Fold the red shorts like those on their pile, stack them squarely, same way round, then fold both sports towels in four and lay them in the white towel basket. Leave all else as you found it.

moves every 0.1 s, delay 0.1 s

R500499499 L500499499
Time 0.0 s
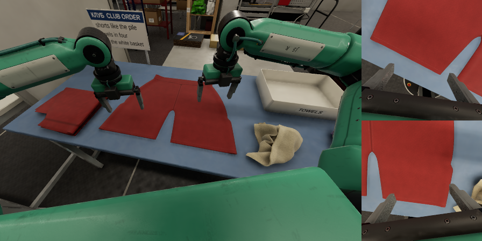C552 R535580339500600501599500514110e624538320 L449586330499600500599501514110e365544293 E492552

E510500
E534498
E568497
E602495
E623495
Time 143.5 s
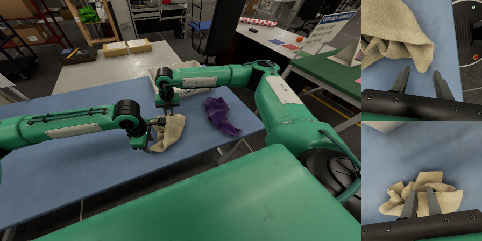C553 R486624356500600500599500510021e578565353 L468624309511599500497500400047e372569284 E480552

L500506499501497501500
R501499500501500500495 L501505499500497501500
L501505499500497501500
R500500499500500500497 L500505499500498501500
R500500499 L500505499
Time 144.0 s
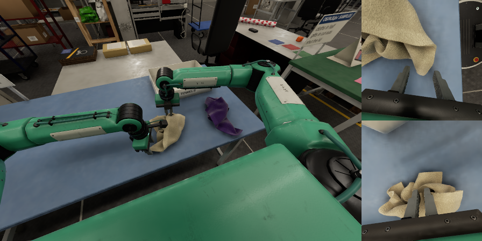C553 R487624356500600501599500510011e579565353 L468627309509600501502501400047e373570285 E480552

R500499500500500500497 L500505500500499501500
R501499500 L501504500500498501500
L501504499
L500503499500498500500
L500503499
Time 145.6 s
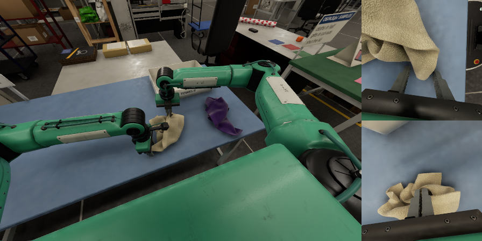C553 R487625357500600500599500510003e579565353 L469632309508600501506500400047e374573285 E480552

L500501500
L500501499
hold
hold
L501500499500500500494
hold
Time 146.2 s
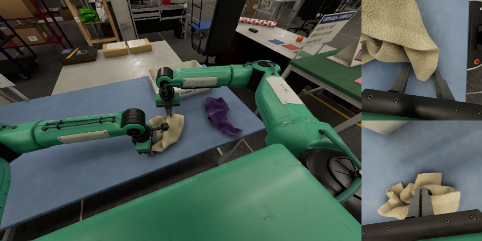C553 R487625357500600500599500510003e579565353 L469633309508600501506500400047e374574285 E480552

hold
hold
L500500499500500500493
hold
L500500500501500500490
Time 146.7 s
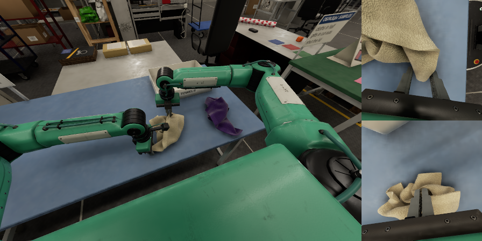C552 R487625357500600500599500510003e579565353 L469633309508600500506500400035e374574285 E480552

R500500499 L500500500501500500490
L500501500
hold
L500501500500500500494
hold
L500501501501500500492
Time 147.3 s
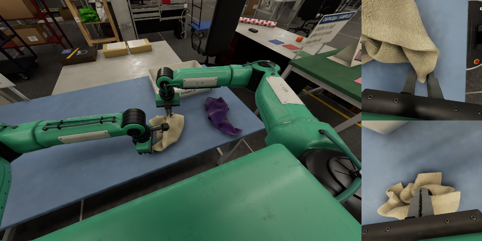C552 R487625357500600500599500510003e579565353 L469633309508600500506500400020e374574285 E480552

L500500500
L500501500501500500493
hold
L500500500500500500495
L500500500500500500495
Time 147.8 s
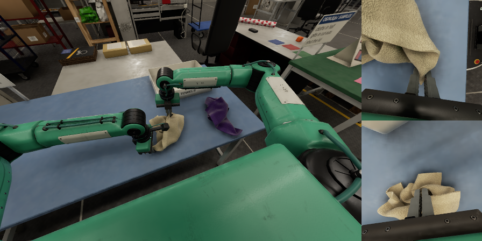C552 R487625357500600500599500510003e579565353 L469633309507600501506500400010e374574285 E480552

L500501500
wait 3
L500500500
hold
hold
R500493499500501500500 L499495499
R500488498500502500500 L498489499
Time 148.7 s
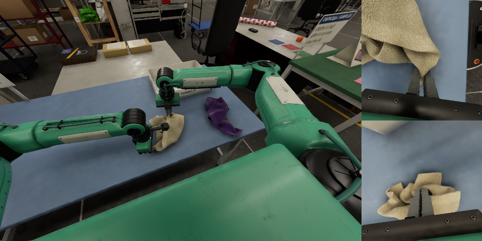C552 R487625357500600500599500510003e579565353 L469633309507600500506500400006e374574285 E480552

R500485498500502500500 L497485498
R500484497500502500500 L497484498
R500483497500503500500 L496483498500499500500
R500483497500503500500 L495482498500499500490
R500482497500503500500 L494481498
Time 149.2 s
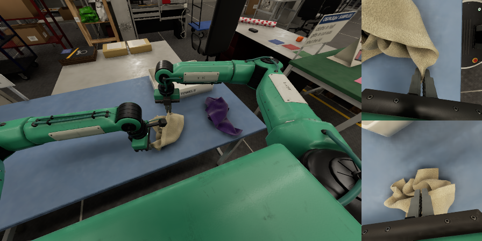C553 R487617356500600500600500506003e579562353 L467625308507600501507500400005e373570284 E480552

R500481496500504500500 L494480498
R500480496500506499500 L492479498
R499481495499508499500 L490478497500499501500
R498480493499511500500 L487477497500497501500
R498480490500513500500 L484476496500497500500
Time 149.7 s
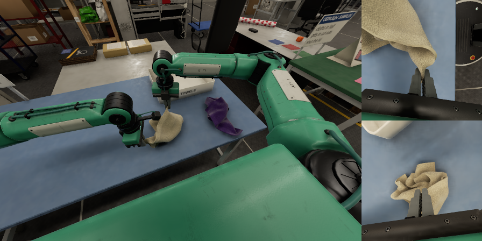C553 R486607354500600499600500495003e578558354 L462615308507600501508500400004e369564282 E480552

R498479488500515500500 L480475496500497500500
R497479487499516500500 L477475495500497500500
R496479486499516500500 L475474495500497500500
R496480484499517500500 L473474495500497500500
R496479483499517500500e496494501 L472474496500496500500e482484474
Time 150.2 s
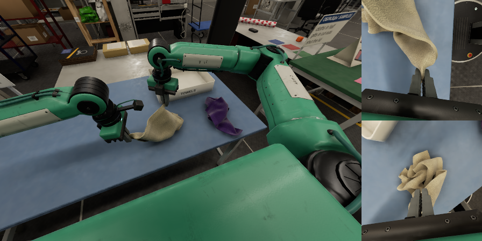C552 R485597348500600499595500468003e577553354 L451602306507600501513500401004e361557273 E480552

R495478483499518500500e494488501 L472474496500496500500
R494478484499517500500e491483500 L473474495500496500500
R494477484499517501500e493485500 L474473496500496501500
R495479485499516501500e494490500 L476475496500496501500
R494477486499515501500 L478474497500496500500
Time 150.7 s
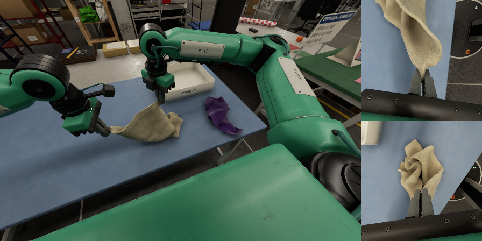C552 R482586341498600497582500443003e574546354 L438589304507600502520500402004e353549260 E480552

R494480486499514500500 L479477497500496500500
R494479487499514500500 L479477497500496500500
R495481488500513501500 L482479497500496500500
R495482488500512501500 L483480498500496500500
R495483489500512500500 L485481498500496501500
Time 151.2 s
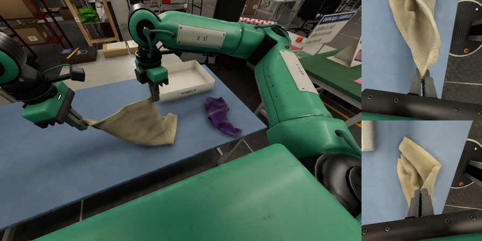C552 R479575334496600497563501422003e570539354 L426577303507600502527500404004e349545249 E480552

R495484490499511500500 L485483498500497501500
R495486491499509501500 L487485498500497500500
R496487492500509501500 L488486498500497500500
R497488492500508500500 L490487498500497500500
R497489492500507500500 L491488499
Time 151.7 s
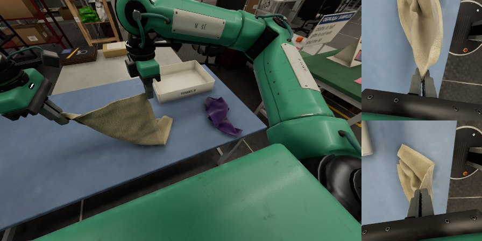C552 R475568329495600497547500412003e566534353 L418569303507600503532500405004e347543244 E480552

R497491493500507500500 L492490499500498500500
R497491494500507501500 L493491499
R498492495500506501500 L493491499500498501500
R498492495500505500500 L494491499500498501500
R499495496500503500500
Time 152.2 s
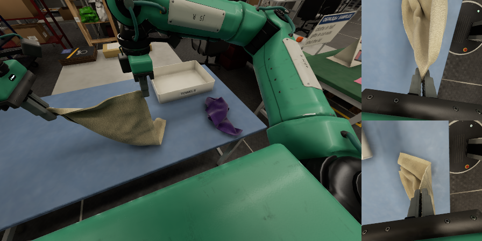C552 R473564326494600498537500407003e563530352 L413564303506600503535500406004e346542241 E480552

hold
L501499499
R502499500
hold
hold
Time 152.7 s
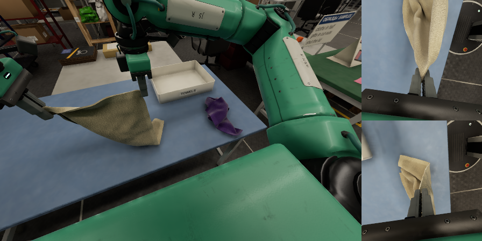C552 R473563326494600498536500407003e562529352 L413563302506600503536500407004e346541240 E480552

L502499499
R502499500 L503499499
hold
hold
hold
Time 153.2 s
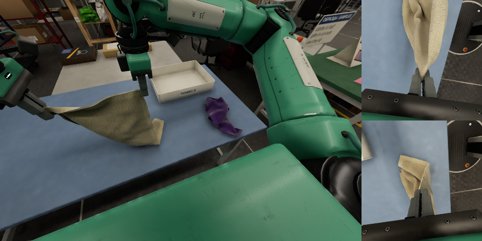C552 R473563326494600498536500407003e563529352 L413563302506600503536501407004e346541241 E480552

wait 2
L501498500
R502496499e501496500 L501495500e500496500
R502491499e501492500 L501491499e500491500
R501486499e500488500 L501487499e500487500
R501483499e500485500 L502483499e500484501
R501479499e500482500 L501479499e500482502
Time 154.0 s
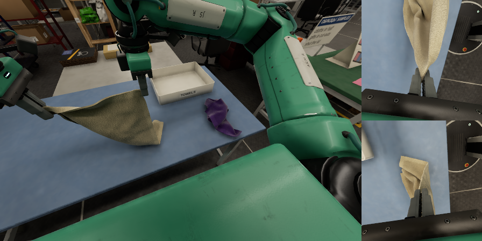C552 R473562326494600498536500407003e563529352 L413563303506600503536501407004e346541240 E480552

R501476499e500479500 L501475499e501480502
R501476499e500480500 L501476499e501480502
R502478499e500481500 L502478499e500481502
R502480499e500482501 L502480500e500481501
R501480500e500481501 L501479500e500480501
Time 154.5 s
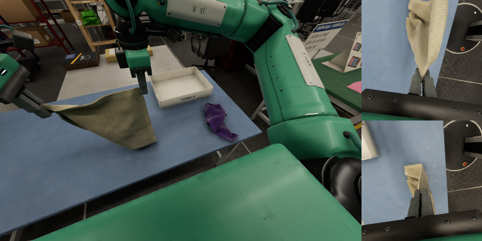C552 R473561326494600498536500407003e563528352 L413561302506600503536501407004e347541241 E480552

R501477500e500479500 L501476499e500479501
R501478499e500481500 L501478499e500480501
R502479498e500482500 L502479499e500481501
R502482499e500484501 L502482499e500483501
R501480500e500482501 L501480499e500482501
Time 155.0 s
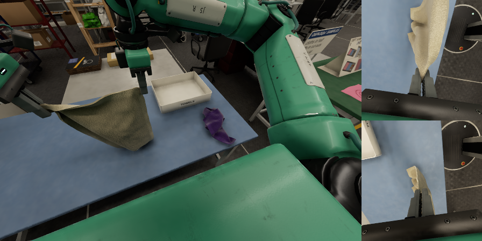C552 R473560326494600498536500407003e563528352 L413561302506600503536501407004e347540241 E480552

R501479499e500481501 L501479499e500480501
R501477499e500479500 L501477499e500479501
R502478499e500480500 L502477499e500480501
R502481499e500482501 L502480499e500481501
R502480499e500481501 L502480500e500480501
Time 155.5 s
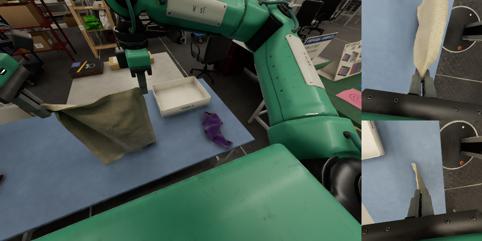C552 R473561326494600498536500407003e563528352 L413561302506600503536501407004e347541241 E480552

R501477499e500479500 L501477500e500479501
R501479499e500481500 L501479499e500481501
R501480499e499482501 L501479499e500482501
R501478499e500481501 L502478499e500480501
R502479499e500481501 L502479499e500480501
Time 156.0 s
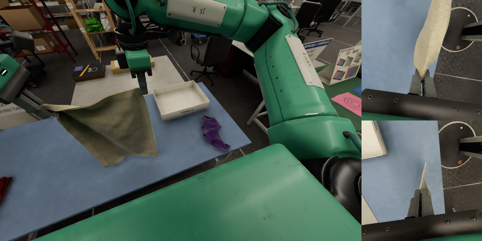C552 R473561326494600498536500407003e563527352 L413561302506600503536501407004e347540241 E480552

R502478499e500480500 L502478499e500480501
R502478499e500481500 L501478499e500480501
R501479499e500481500 L501479499e500481501
R501480499e500482501 L501480499e500482501
R501480499e500481501 L502479499e500481502
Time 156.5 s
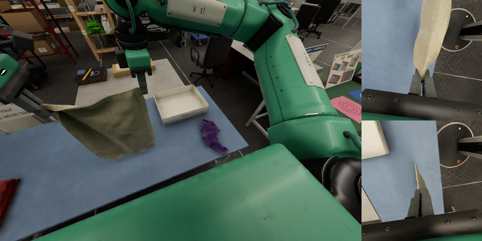C552 R473561326494600498536500407003e563528352 L413561302506600503536501407004e347541240 E480552

R502478499e500480501 L502477499e500479502
R502479499e500480501 L502478499e500478501
R502482499e501482501 L502482499e500480500
R502486499e500485501 L502486499e500484500
R501491499e500491501 L501490499e500491501
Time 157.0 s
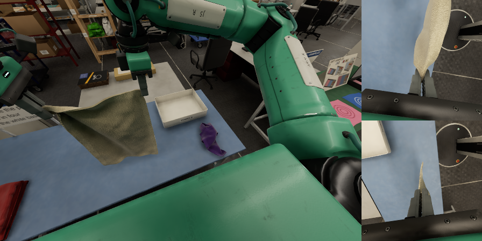C552 R473562326494600498536500407003e563529352 L413563302506600503536501407004e346541240 E480552

R501495500 Le500497501
hold
hold
hold
hold
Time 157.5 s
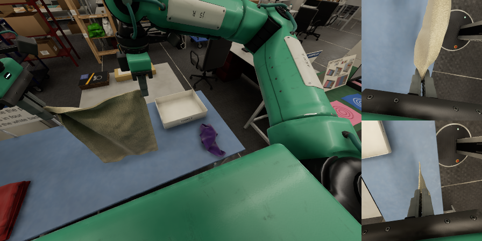C552 R473563326494600498536500407003e563528352 L413563302506600503536500407004e346541240 E480552

hold
hold
E505500
E526502
E558506
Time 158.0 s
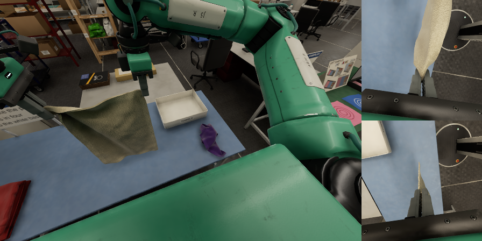C552 R474563326494600498535500406003e564528351 L414563303506600503535501406004e347541242 E481552

E587509
E601510
E593509
E566506
hold
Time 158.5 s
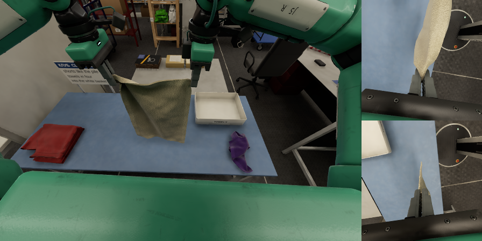C555 R517562329493600501492500400003e609527315 L452562334507600500493501400004e365540306 E505555

hold
hold
hold
hold
hold
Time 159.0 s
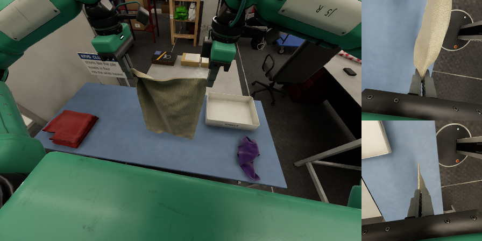C555 R525562328494600501484500401003e615527305 L461562338507600499484501401004e372540317 E510555

hold
hold
hold
hold
hold
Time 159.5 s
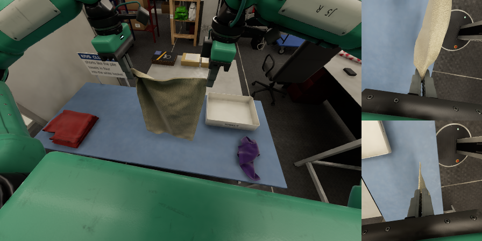C555 R525562328494600501484500401003e616527305 L461562338507600499484501401004e372540317 E510555

hold
hold
hold
hold
hold
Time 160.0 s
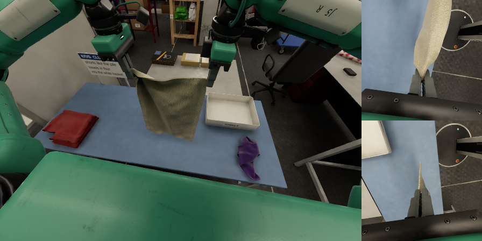C555 R525562328494600501484500401003e616527305 L461562338507600499484501401004e372540317 E510555

hold
hold
hold
hold
hold
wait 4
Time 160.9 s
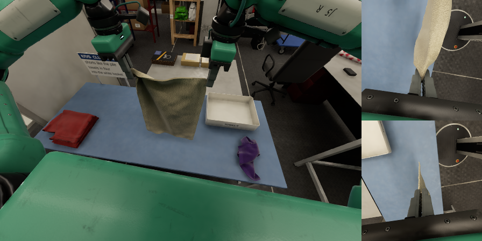C555 R525562328494600501484500401003e616527305 L461562338507600499484501401004e372540317 E510555

hold
hold
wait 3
R500501493 L500501493
R500503488 L498503488
R499504485 L497504486
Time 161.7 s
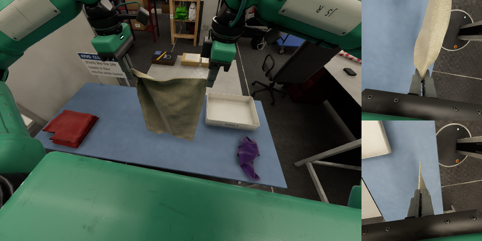C555 R525562327494600501484500401003e616527305 L461562337507600499484500401004e372540317 E510555

R499504485 L497504486
R499505485 L498504486
R499506486 L498505487499500500500
R499507486 L498506487
R500508486 L497507487
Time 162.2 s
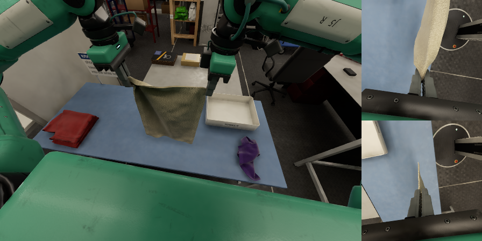C555 R524565320493600502484501401003e616528305 L459565331507600499484500401004e369541314 E510555

R500508486 L497508487
R499509487499500501500 L498509487
R499511489 L498511489
R500512491 L499512491
R501514493 L500513494
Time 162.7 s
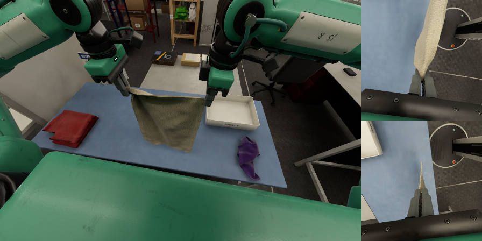C555 R523570314493600501484500401003e617530305 L457570325507600499484500401004e365543311 E510555

R501515495 L500515496
R501518498 L501518499
R501521500 L501521500
R501523501 L501523501e498507498
R501524502 L501523502
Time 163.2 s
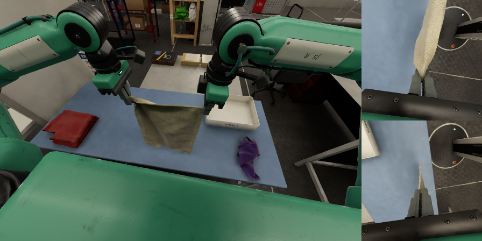C555 R523579313493600500484499401003e618535306 L457580324507600498484500401004e364548310 E510555

R502524503 L502523503
R502523504 L502522505
R502521508 L503521509
R503521513e502511500 L503521513
R504521517 L504521517
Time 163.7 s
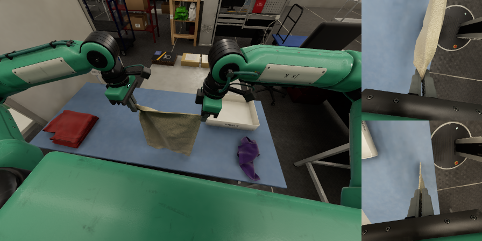C555 R523592316493600500484499401003e619543307 L457592327507600498484500401004e363552309 E510555

R504521519 L504520520
R505520521 L505519522
R505519522501501500500 L504518521
R503511514 L503511513
R501504504
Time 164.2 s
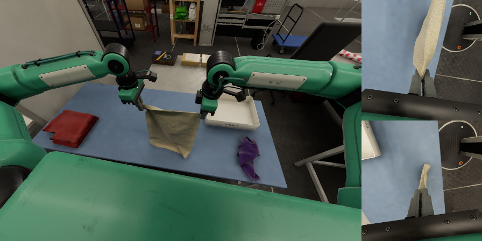C555 R525603327493600500484499401003e619549307 L459603338507600498484499401004e366557312 E510555

hold
hold
hold
hold
L501499500
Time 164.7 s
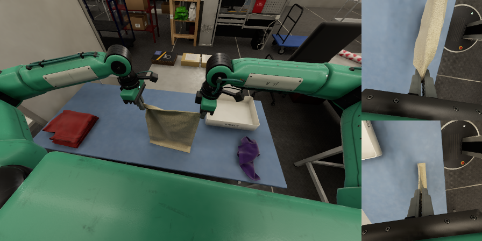C555 R525604328493600501484500401003e619550308 L459604339507600499484500401004e366558313 E510555

L501499500
hold
hold
hold
hold
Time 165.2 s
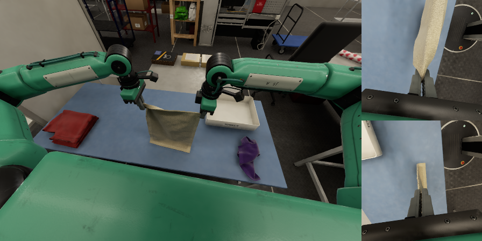C555 R525604328493600501484500401003e619550307 L459604339507600499484500401004e366558313 E510555

hold
hold
R503507509 L503507509e504499505
R504515519 L504516519e508505508
R505521524 L505520524e510507510
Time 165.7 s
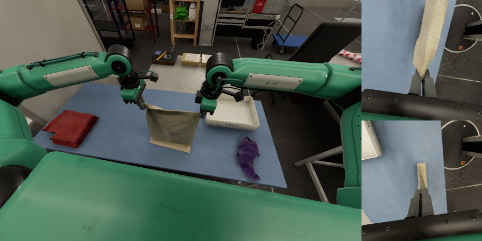C555 R525605330493600501484500401003e619550308 L460605341507600499484500401004e367557313 E510555

R504521523 L505520522
R504521520 L504519520
R504517518 L504517518
R504518517 L504518517
R504518518 L503518517
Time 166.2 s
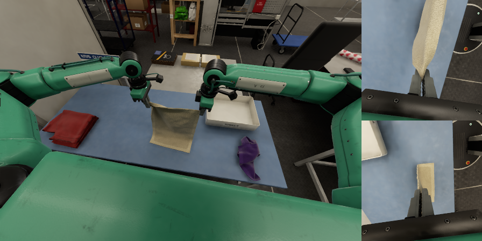C555 R527616341493600500484499401003e617556308 L462616352507600498484499401004e371561317 E510555

R503517518 L503517518
R503516518 L504516517
R503516516 L503515516
R503515514 L503514515
R503513514 L503513514
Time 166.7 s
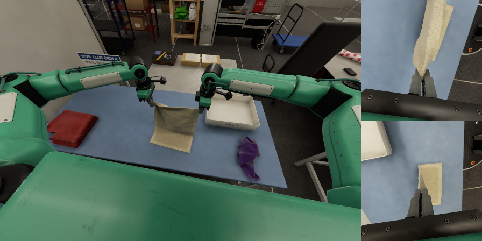C555 R529626351493600500484499401003e615562309 L463625362507600498484499401004e375565320 E510555

R503513513 L503512514
R503512513 L503512513
R503511512 L503511512
R503510511 L503510510
R502509510 L503509510
